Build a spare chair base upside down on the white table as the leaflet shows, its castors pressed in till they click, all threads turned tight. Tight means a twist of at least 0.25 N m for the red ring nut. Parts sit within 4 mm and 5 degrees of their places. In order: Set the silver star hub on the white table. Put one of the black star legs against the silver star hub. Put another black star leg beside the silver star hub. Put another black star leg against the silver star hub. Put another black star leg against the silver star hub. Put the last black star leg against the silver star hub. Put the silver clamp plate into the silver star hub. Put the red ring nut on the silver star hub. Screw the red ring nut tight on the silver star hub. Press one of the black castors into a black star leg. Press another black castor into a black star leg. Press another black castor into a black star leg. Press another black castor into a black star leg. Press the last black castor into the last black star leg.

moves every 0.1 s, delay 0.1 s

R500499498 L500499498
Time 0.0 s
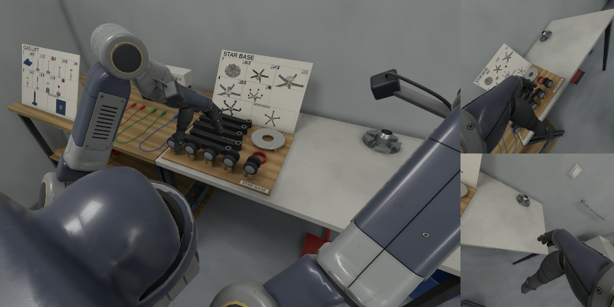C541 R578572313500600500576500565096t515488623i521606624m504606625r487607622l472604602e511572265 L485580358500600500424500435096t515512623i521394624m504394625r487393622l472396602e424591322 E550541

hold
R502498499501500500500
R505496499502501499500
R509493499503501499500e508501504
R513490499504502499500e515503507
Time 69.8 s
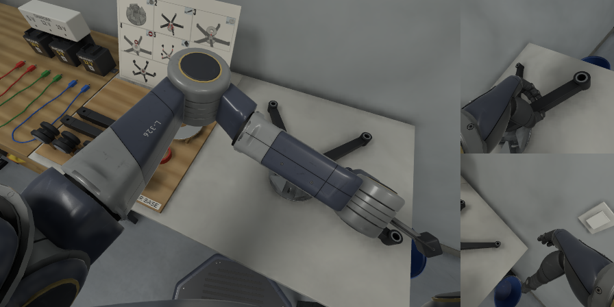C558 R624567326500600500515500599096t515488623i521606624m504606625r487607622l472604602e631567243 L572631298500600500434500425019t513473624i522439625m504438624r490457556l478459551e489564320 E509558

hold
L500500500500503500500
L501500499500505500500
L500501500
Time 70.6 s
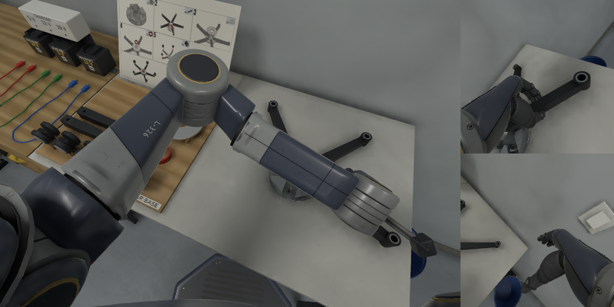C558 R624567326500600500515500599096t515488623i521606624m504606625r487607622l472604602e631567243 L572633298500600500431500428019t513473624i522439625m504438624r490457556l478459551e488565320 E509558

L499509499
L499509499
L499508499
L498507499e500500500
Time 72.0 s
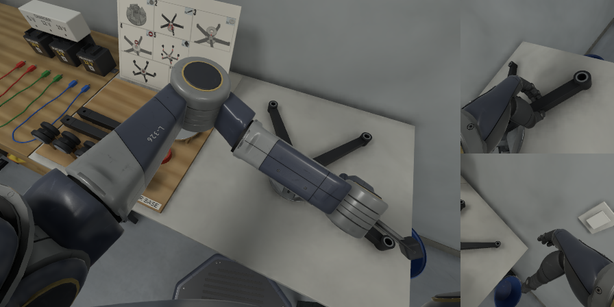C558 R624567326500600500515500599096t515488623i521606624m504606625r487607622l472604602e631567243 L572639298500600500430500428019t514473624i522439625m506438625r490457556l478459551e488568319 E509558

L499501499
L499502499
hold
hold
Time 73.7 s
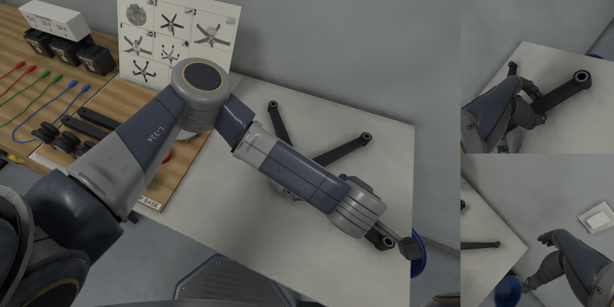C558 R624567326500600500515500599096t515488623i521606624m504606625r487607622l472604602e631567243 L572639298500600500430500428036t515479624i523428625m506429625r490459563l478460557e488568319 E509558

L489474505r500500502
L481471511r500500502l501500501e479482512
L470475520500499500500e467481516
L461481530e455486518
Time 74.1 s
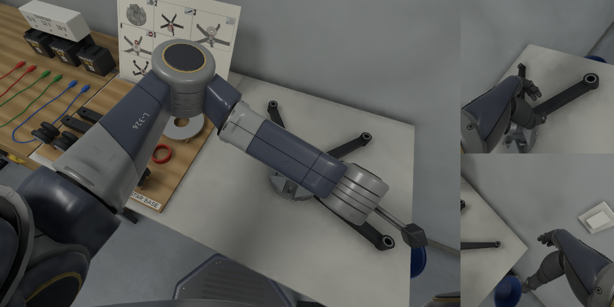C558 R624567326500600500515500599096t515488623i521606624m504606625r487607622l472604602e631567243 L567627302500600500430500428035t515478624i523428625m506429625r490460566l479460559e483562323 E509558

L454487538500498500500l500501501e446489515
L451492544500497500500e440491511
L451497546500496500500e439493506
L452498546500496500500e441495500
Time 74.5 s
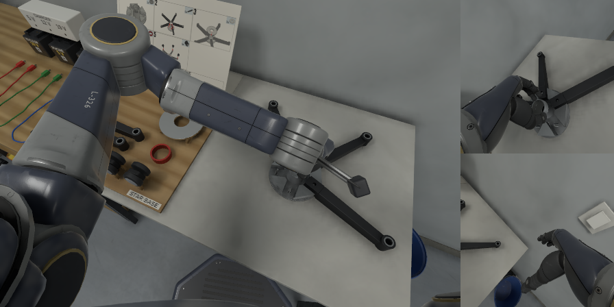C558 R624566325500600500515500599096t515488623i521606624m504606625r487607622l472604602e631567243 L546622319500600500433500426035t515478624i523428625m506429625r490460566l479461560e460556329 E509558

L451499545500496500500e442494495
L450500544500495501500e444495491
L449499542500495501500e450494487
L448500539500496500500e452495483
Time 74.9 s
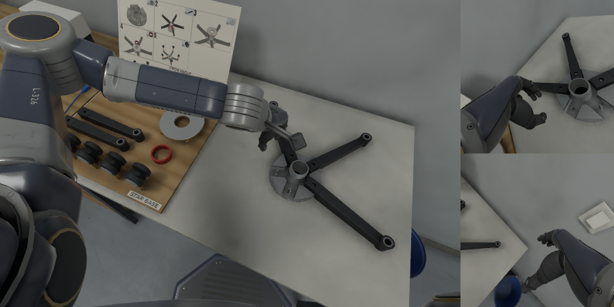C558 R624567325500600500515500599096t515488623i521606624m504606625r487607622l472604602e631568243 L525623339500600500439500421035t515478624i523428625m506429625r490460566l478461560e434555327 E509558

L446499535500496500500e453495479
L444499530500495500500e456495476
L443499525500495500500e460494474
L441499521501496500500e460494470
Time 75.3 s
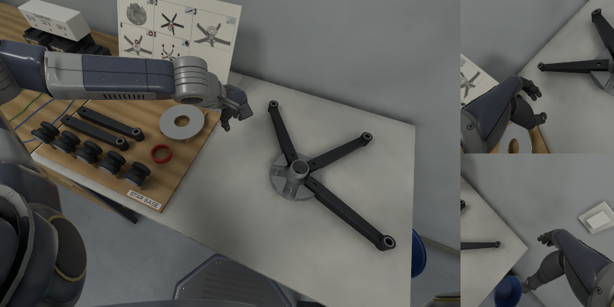C558 R624567325500600500515500599096t515488623i521606624m504606625r487607622l472604602e631567243 L500622354500600500444500417035t515478624i523428625m506429625r490460566l478461560e413552317 E509558

L438500516501496500500e463495467
L437500512500495500500e465495464
L436499508500495500500e469494462
L434500505500495500500e472495460
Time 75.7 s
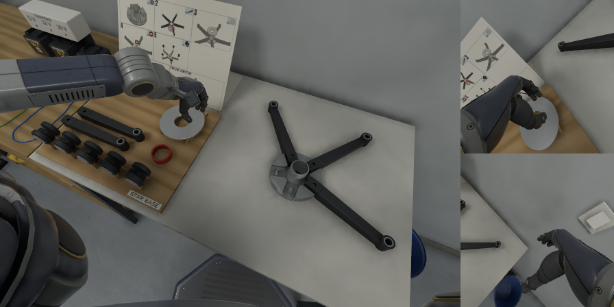C558 R625567325500600500515500599096t515488623i521606624m504606625r487607622l472604602e631568243 L473622361500600500450500413035t515478624i523428625m506429625r490460566l478461560e396549302 E509558

L433500502500496500500e475497458
L432500500500496500500e478500457
L433500500500496500500
L434501500500496500500
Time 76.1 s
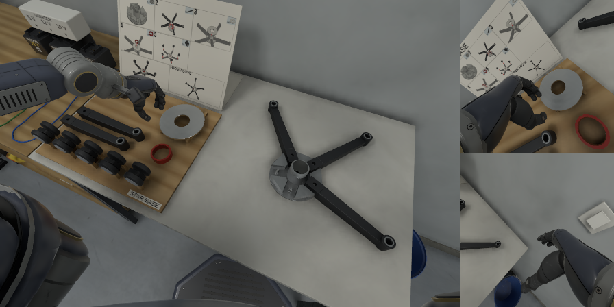C558 R625566325500600500515500599096t515488623i521606624m504606625r487607622l472604602e631567243 L443622362501600500456501410035t515478624i523428625m506429625r490460566l478461560e384547283 E509558

L440503501e490516472
L446504502500499501500e494514480
L455506504500499501500
L464507505
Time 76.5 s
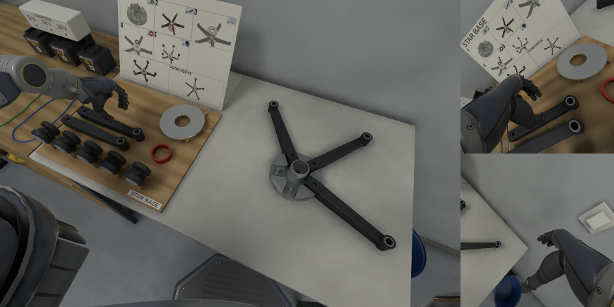C558 R625566326500600500515500599096t515488623i521606624m504606625r487607622l472604602e632567243 L418624362500600500459500409035t515478624i523428625m506429625r490460566l478461560e380554269 E509558

L475510504
L484511503
L492507501
L498502500
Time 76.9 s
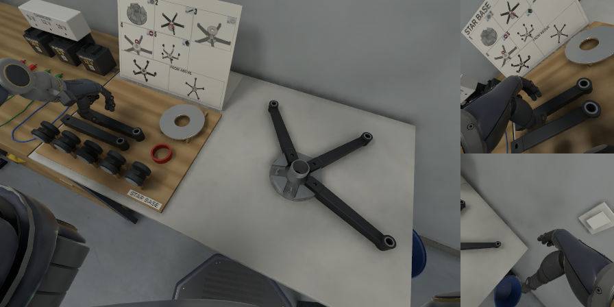C558 R625566326500600500515500599096t515488623i521606624m504606625r487607622l472604602e632567243 L408628364501600500460500409035t515478624i523428625m506429625r490460566l478461560e379561267 E509558

hold
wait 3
L501499499
hold
hold
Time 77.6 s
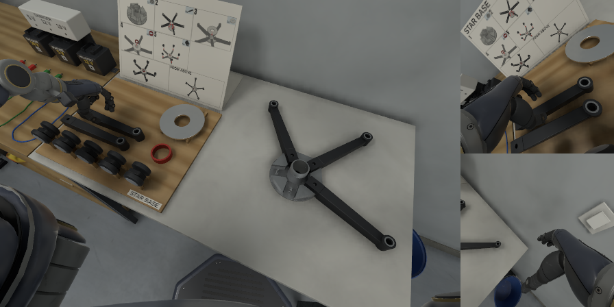C558 R625566326500600500515500599096t515488623i521606624m504606625r487607622l472604602e632567243 L408628364500600500460500409035t515478624i523428625m506429625r490460566l478461560e379562267 E509558

hold
L500505499
L500511499e501504504
L501514499e501505503
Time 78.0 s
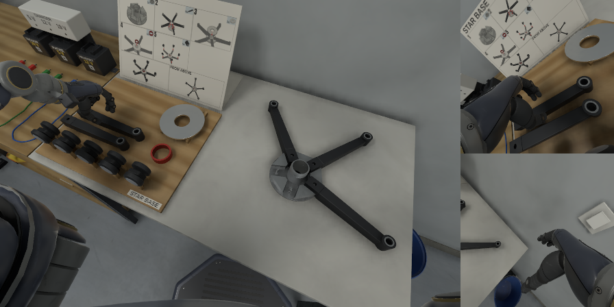C558 R625566326500600500515500599096t515488623i521606624m504606625r487607622l472604602e632567243 L408630364500600500459500409035t515478624i523428625m506429625r490460566l478461560e379562267 E509558

L500513499e501506503
L500511499
L500508499
L500505499
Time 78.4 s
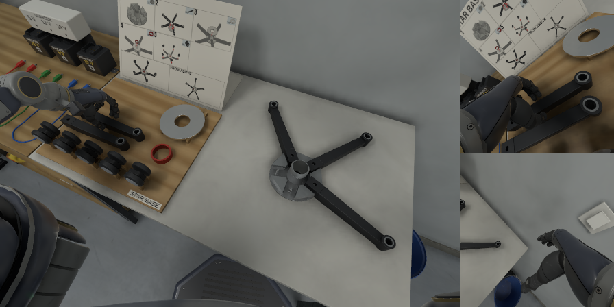C558 R625567326500600500515500599096t515488623i521606624m504606625r487607622l472604602e632567243 L408636364500600500460500409035t515478624i523428625m506429625r490460566l478461560e379565268 E509558

hold
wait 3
Lt501502500
L499499498
hold
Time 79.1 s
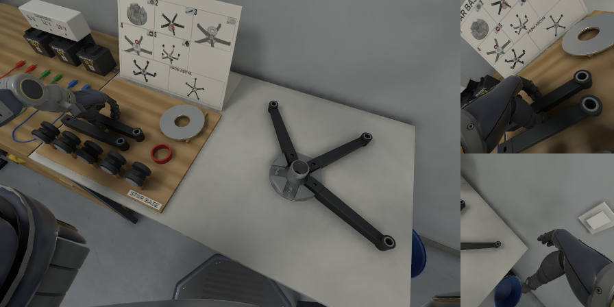C558 R625567326500600500515500599096t515488623i521606624m504606625r487607622l472604602e631567243 L408637364500600500460500409034t515477624i523428625m506429625r490460566l478461560e380566268 E509558

hold
L500500499t500502501
hold
Lt500498500i500504500m500504500
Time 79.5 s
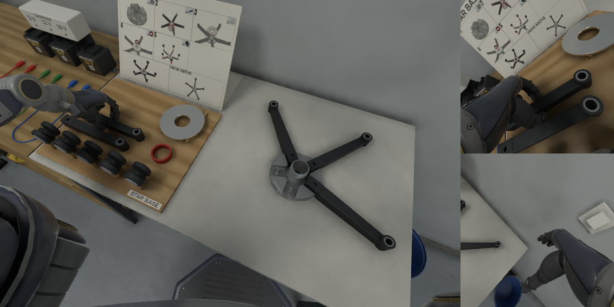C558 R625567326500600500515500599096t515488623i521606624m504606625r487607622l472604602e631567243 L408637364500600500460500409034t515478624i523428625m506429625r490460566l478461560e379566268 E509558

Lt500489500i500512500m500511500
Lt500488500m500511500
Lt500494499i500502499m500501499
Lt501483494i499504498m499505497r500500498l500499498
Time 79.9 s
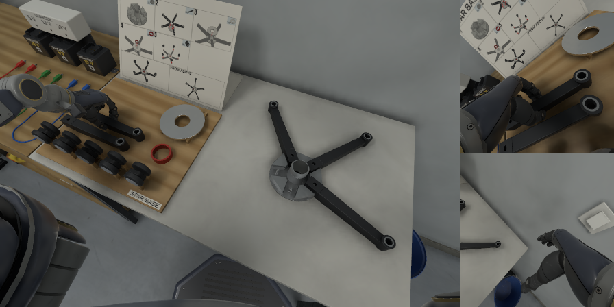C558 R625567326500600500515500599096t515488623i521606624m504606625r487607622l472604602e632567243 L408637364500600500460500409022t515473626i524436626m506436626r490460566l478461560e379566268 E509558

Lt503468486i498512495m499512493r500500497l501500497
Lt504462482i497518493m499518491l501499497
Lt504465483i498519493m499519491r500500497l501499497
Lt504464483i498522492m499521491r500500497
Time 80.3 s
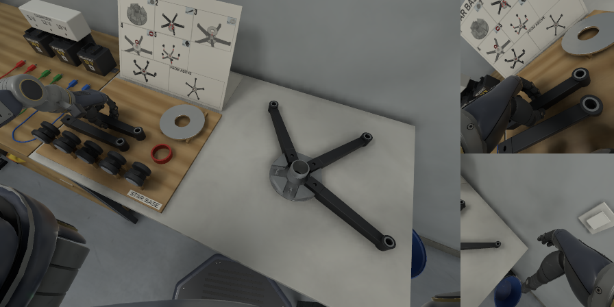C558 R625567326500600500515500599096t515488623i521606624m504606625r487607622l472604602e632567243 L408637364500600500459500409019t516469624i523434625m506434625r490460563l479461557e380566268 E509558

Ll500500498
Li497521492r500500497l500500498
Lt504463482l500500498
hold
Lr500499497l500499498
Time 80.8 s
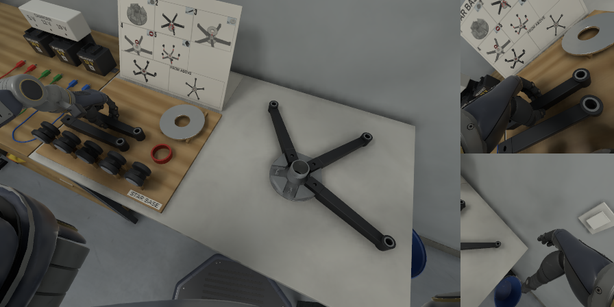C558 R625567326500600500515500599096t515488623i521606624m504606625r487607622l472604602e632567243 L408637364500600500460500409019t515470624i524436625m505435625r490460560l479460554e380566268 E509558

L500498499
hold
hold
Lr500499499l500499499
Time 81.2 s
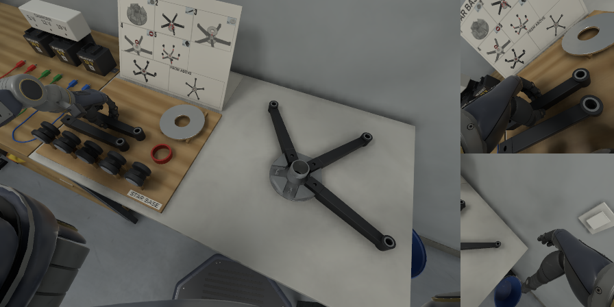C558 R625567326500600500515500599096t515488623i521606624m504606625r487607622l472604602e632567243 L408637364500600500460500409019t515470624i524435625m505435625r490459557l478459552e380566268 E509558

hold
L501495499
L501487499r499498499
L502479498
L507474496
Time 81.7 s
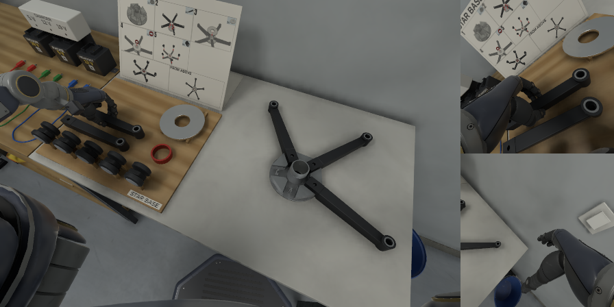C558 R625567326500600500515500599096t515488623i521606624m504606625r487607622l472604602e632567243 L408633364500600500459500409019t515470624i524436625m505435625r490457556l478458551e379565267 E509558

L516473494500502500500e499481500
L527475491500505500500e500478500
L540479489500508500500
L551484488499512500500
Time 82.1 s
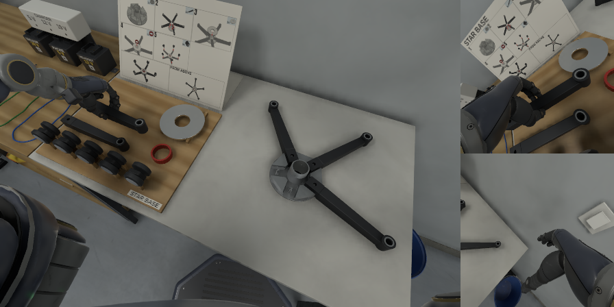C558 R625566326500600500515500599096t515488623i521606624m504606625r487607622l472604602e632567243 L417622361500600500455500411019t515470624i524436625m505435625r490457556l478458551e379556267 E509558

L558489489500517500500e504494518
L562493489500521499500e506500525
L564496488500523499500e509505531
L564498487500524500500e512506535
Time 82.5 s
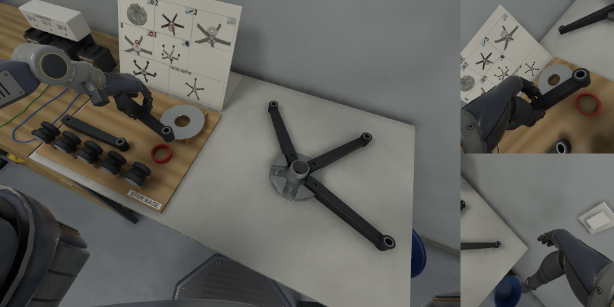C558 R625567326500600500515500599096t515488623i521606624m504606625r487607622l472604602e631568243 L444619357500600500432500427019t515470624i524436625m505435625r490457556l478458551e381554274 E509558

L563499485500524500500e515506537
L561499481500524499500e517507535
L557499477500524499500e518507533
L554498472500524500500e520506532
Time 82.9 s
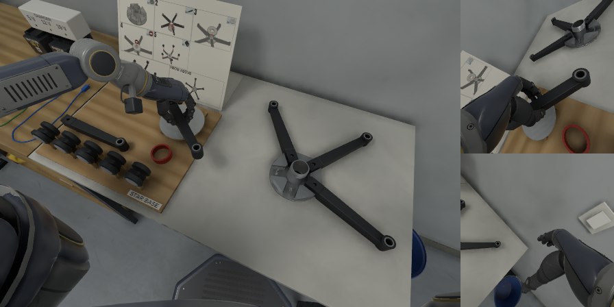C558 R625566325500600500515500599096t515488623i521606624m504606625r487607622l472604602e631567243 L471618350500600500410500456019t515470624i524436625m505435625r490457556l478458551e387555290 E509558

L552499467500524500500e523505532
L549500462500524499500e524505529
L546499457500523499500
L543499453500523500500
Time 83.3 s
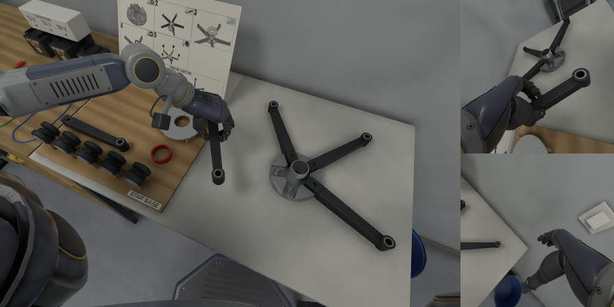C558 R625567325500600500515500599096t515488623i521606624m504606625r487607622l472604602e631567243 L494618335500600500400500492019t515470624i524436625m505435625r490457556l478458551e396558303 E509558

L541499450500524499500e531504527
L539499448500524499500e536502527
L537501448499521500500e539503526
L536503450499517500500e543501525
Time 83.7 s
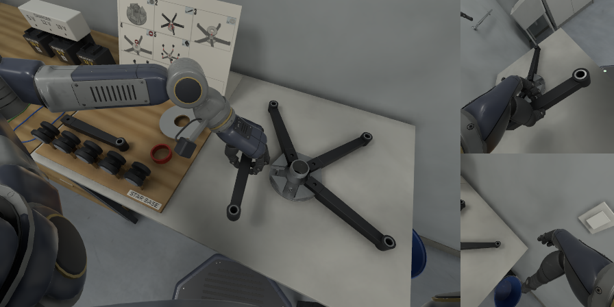C558 R624566325500600500515500599096t515488623i521606624m504606625r487607622l472604602e631567243 L513618313500600500404500528019t515470624i524436625m505435625r490457556l478458551e410559316 E509558

L534505455500512499500
L530508462500507499500
L525512471500504499500
L519517480
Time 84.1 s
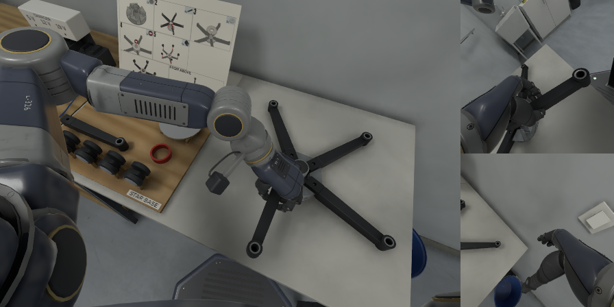C558 R624566325500600500515500599096t515488623i521606624m504606625r487607622l472604602e631567243 L528622295500600500410500544019t515470624i524436625m505435625r490457556l478458551e429559325 E509558

L512519489
L504518495e509509501
L500513498500500500500e502504501
hold
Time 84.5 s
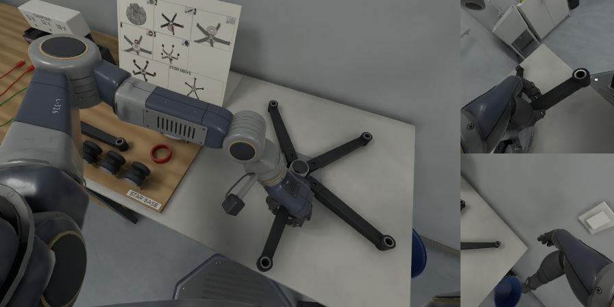C558 R624566325500600500515500599096t515488623i521606624m504606625r487607622l472604602e631567243 L532630291500600500410500544019t515470624i524436625m505435625r490457556l478458551e437563328 E509558

L499500500
hold
hold
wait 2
L498499500
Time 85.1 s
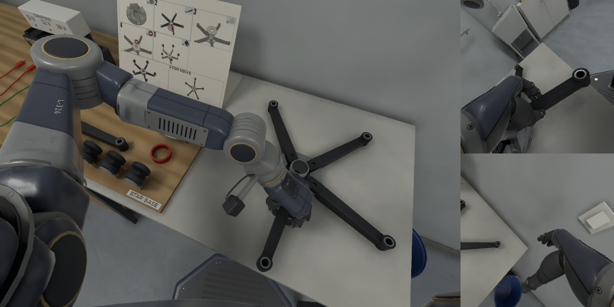C558 R624566325500600500515500599096t515488623i521606624m504606625r487607622l472604602e631567243 L532631291500600500410500545019t515470624i524436625m505435625r490457556l478458551e438563328 E509558

hold
L498500499
hold
L499499499
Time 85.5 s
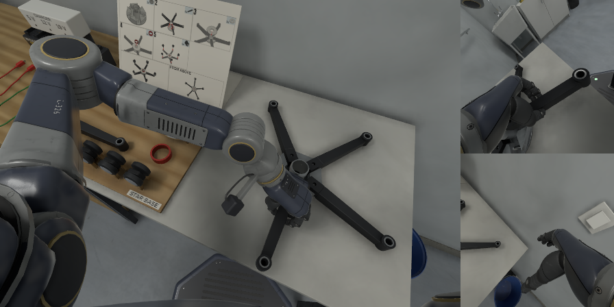C558 R624566325500600500515500599096t515488623i521606624m504606625r487607622l472604602e631567243 L532631291500600500410500545019t515470624i524436625m505435625r490457556l478458551e438563328 E509558

hold
L498499499
L497500499500501500500
L498502499
L499503499t503463482i496521492m500520490
L499504499
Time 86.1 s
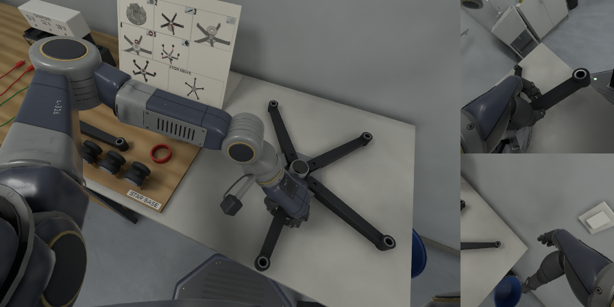C558 R624566325500600500515500599096t515488623i521606624m504606625r487607622l472604602e631567243 L532631291500600500411500545019t515470624i524436625m505435625r490457556l478458551e437564327 E509558

L499506499
L499508499
L499509499
L499508499
